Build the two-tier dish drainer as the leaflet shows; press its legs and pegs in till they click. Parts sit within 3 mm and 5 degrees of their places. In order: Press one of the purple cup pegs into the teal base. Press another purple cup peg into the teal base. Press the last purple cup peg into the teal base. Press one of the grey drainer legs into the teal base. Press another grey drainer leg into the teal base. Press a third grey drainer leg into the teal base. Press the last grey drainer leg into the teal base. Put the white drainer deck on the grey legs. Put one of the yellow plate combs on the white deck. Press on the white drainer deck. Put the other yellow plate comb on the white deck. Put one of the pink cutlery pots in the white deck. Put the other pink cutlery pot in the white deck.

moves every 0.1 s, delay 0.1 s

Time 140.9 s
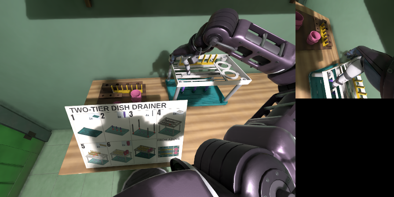C551 R534571347517598514435501576081t513492604i518587605m504586605r489586603l477585587e600547296

R494513492
R497507497
hold
hold
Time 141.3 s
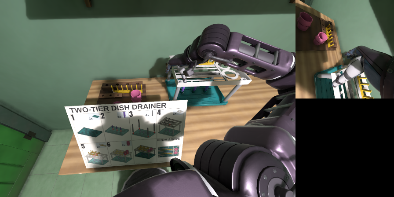C551 R532576343518597514432502574081t513492604i518587605m504586605r489586603l477585587e600548296

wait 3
R499500500
hold
hold
R499500500
R499498500
R499492500e501493499
R499484499e501484499
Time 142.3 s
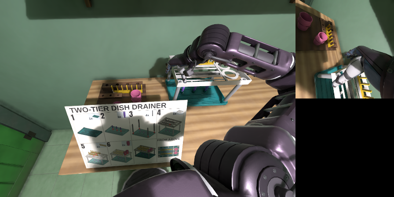C551 R532576343518598513432502574081t513492604i518587605m504586605r489586603l477585587e600548296

R499476499e501477499
R499471499e500475500
R499470499e500475500
R499473499e500476500
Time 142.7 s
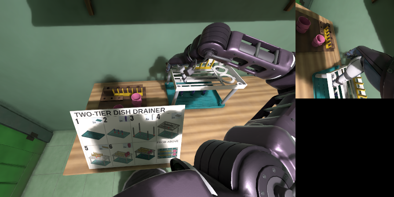C551 R532575343518597514432502574081t513492604i518587605m504586605r489586603l477585587e600549296

R499477499e501477499
R499476500e500476499
R499476500e501476499
R498474500e500475499
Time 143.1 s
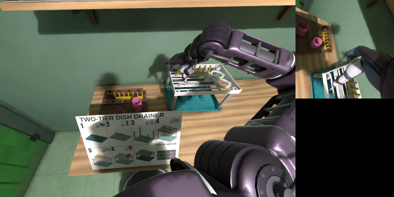C551 R532575343518598513432502574081t513492604i518587605m504586605r489586603l477585587e600548296

R498477499e501476499
R499482499e501478498
R499491499
hold
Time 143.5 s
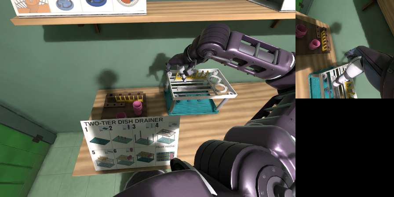C551 R532577343518598513432502574081t513492604i518587605m504586605r489586603l477585587e600549296

hold
hold
hold
hold
hold
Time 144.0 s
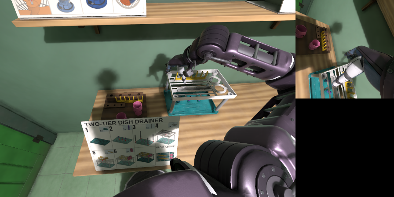C551 R532577343518598513432502574081t513492604i518587605m504586605r489586603l477585587e600548296

Ri499500500m499490499r500496500
Rt500499499i497501499m500471491r500479497l501489504
Rt500497499i496502499m501457473r501453480l504463501
Ri496503499m502464462r502454459l506449481
Rm502481469r504474460l505462462
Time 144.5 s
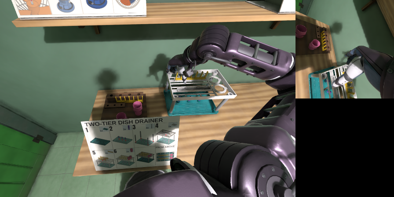C551 R532577343518598513432502574063t513491603i514586605m504547587r487549592l477559591e600548296

Rr502493476l504486464
Rm500499494r500499493l500499481
Rr500500498l501500496
Rr500500497l500500498
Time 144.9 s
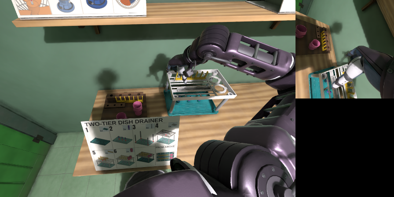C551 R532577343518598513432502574060t513489603i513587604m505537563r492533559l482532552e600548296

Rr500500498
Rr500500498l500500499
Rl500500499
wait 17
R497494501t500503501i500498501
R494489503500499500500
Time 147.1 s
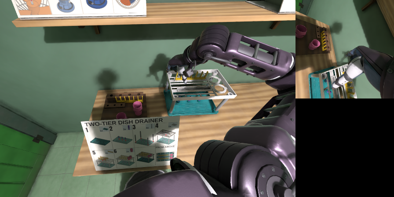C551 R531576343518598513432502574059t513490603i513587604m505537563r492534556l482532550e600548296

R485485509501498499500
R475487514502496499500
R464495520503493499500
R459506522504490499500
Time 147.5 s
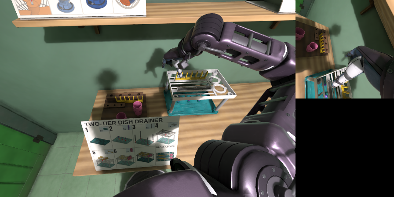C551 R523572348518597516429501570056t513492604i513586605m505537563r492534556l482532550e594544304

R457522520505487498500e475494525
R458534517506485498500e477499522
R462543515506484498500
R464547514507484498500
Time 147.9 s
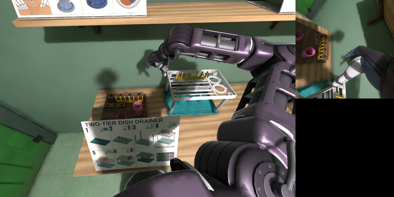C551 R507583356517595526417500556056t513492604i513586605m505537563r492534556l482532550e584542314

R466549513507484499500
R467550514507484499500
R467551514506484498500
R468551514506483498500
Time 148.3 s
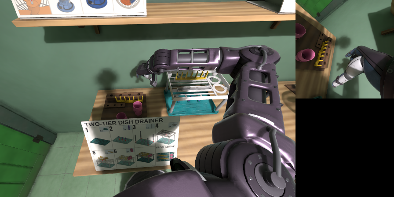C551 R494602362513592536407498537056t513492604i513586605m505537563r492534556l482532550e574549321

R468550513507483498500
R469550513507484499500e468516514
R469551512507484499500e462512514
R469551512507484499500e458513513
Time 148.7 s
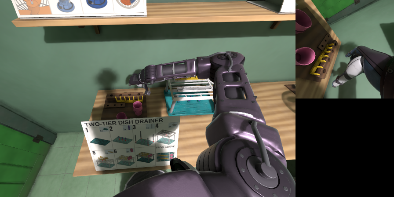C551 R482621368506589546401498516056t513492604i513586605m505537563r492534556l482532550e560555327

R471550510506485498500
R473548510505487498500
R477541508504490499500
R481533506503494500500
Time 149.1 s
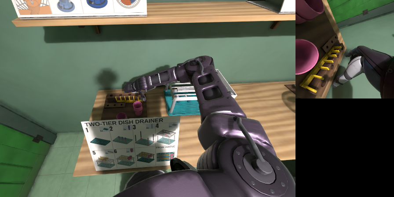C551 R472638372500586551400500500056t513492604i513586605m505537563r492534556l482532550e548561329

R488524504502497500500
R493516502
R496508500
hold
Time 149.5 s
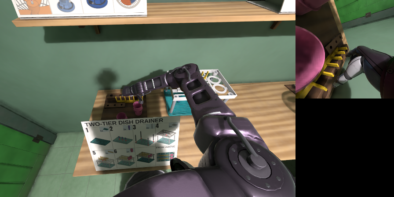C551 R468647374498585553400500496056t513492604i513586605m505537563r492534556l482532550e539569329

Re497497501
R500499499
hold
hold
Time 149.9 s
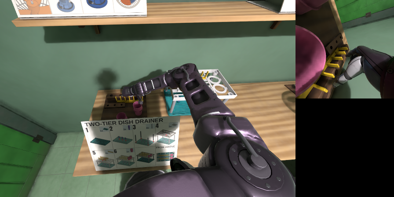C551 R467647374498585553400500496056t513492604i513586605m505537563r492534556l482532550e538568329

R500503499
R500506499
R499510499
R499511499t500506500i500495500
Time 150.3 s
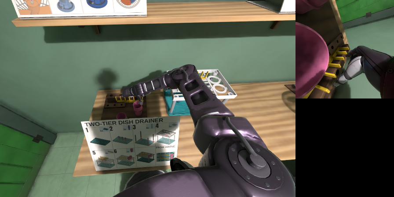C551 R468649374498585553400500496056t513492604i513586605m505537563r492534556l482532550e538569329

R500510498
R500506498t500505500i500495500
Rt500505500i500495500
R499501499t500505500i500494500
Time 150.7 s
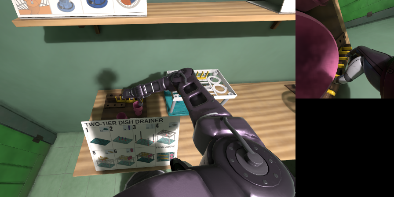C551 R468652374498585553400500496046t513499604i513579605m505537563r492534556l482532550e537573328

Rt500503500i500499500
Rt500505501i500495501m500500499r500500499
Rt500510501i500490501m500500497r500500498l500501498
R500500499t501514501i501486501r500500497l501500498
Rm500500497l501501498
Rm500500497r500500498l501501498
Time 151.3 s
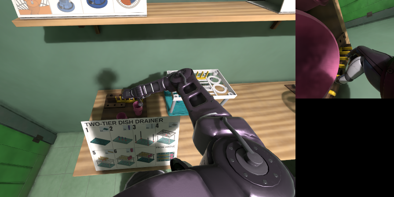C551 R467652374498585553400500496044t512501605i512577605m505537560r492534553l482533548e537573328

Rr500500498
R500497499m500500497r500500498l500500498
R500492499
R499483498m500500498r500500498l500500498
R497474497m500500498r500500498
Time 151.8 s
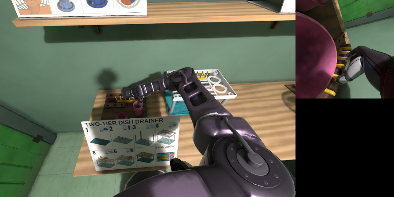C551 R468651374498585553400500496044t513501605i513577605m505537556r492534551l482534546e538572328

R495463496
R493455496m500500498r500501498l500501498
R492449495
R491445495
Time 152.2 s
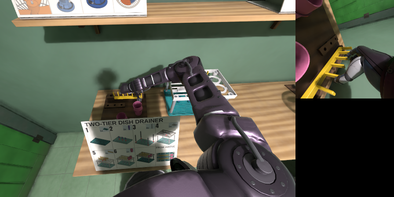C551 R465634373498584553400500496044t513501605i513577606m505537553r492534548l482535543e540558331

R491443496
R491442497m500501499r499501499
R492442498
R493442498
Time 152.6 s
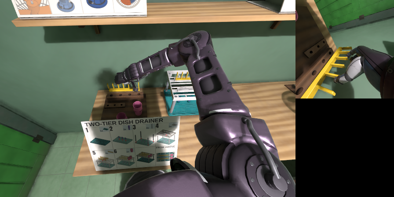C551 R462615372498584553400500496044t513501605i513577606m505537553r492535547l482535543e539543330

R496443494
R499446489e493445480
R503453483e502456481
R506464478
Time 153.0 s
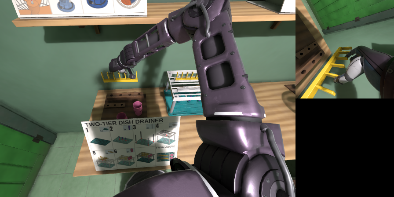C551 R462591369498584554400500496044t513501605i513577606m505538552r491535547l482535543e536517323

R509479476
R511493476
R509504480
R505509487
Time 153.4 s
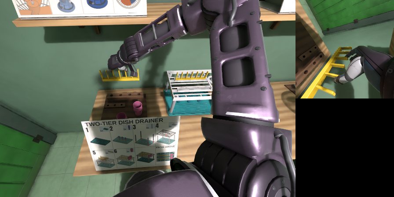C551 R465586362498585553400500496044t513501605i513577606m505538552r491535547l482535543e542514321

R502508493
R500505496
hold
hold
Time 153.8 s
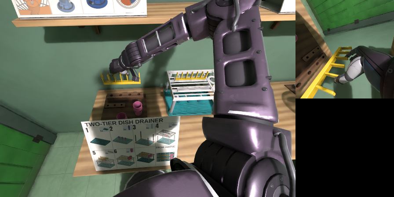C551 R466589359498585553400500496044t513501605i513577606m505538552r491535547l482535543e546518322

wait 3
R499499498
hold
hold
B499498500
B497493500
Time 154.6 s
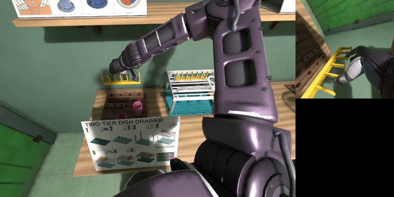C551 R466589359498585553400500496044t513501605i513577606m505538552r491535547l482535543e546518322

B493485500
B489477500
B484469501
B481462501
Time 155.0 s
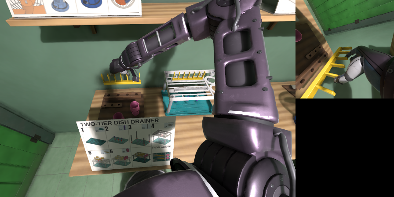C551 R467589359498585553400500496044t513501605i513577606m505538552r491535547l482535543e547518322

B478455501
B476449501
B473445501
B471441501
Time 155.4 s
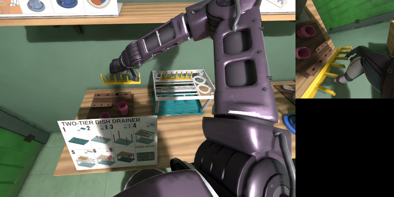C551 R467589359498585553400500496044t513501605i513577606m505538552r491535547l482535543e546518322

B470438501
B469436501
B469436501
B469436501
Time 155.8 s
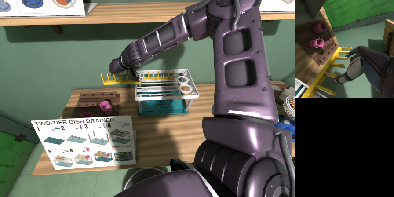C551 R467589360498585553400500496044t513501605i513577606m505538552r491535547l482535543e542518322

B469437501
B470440501
B472443501
B475448501
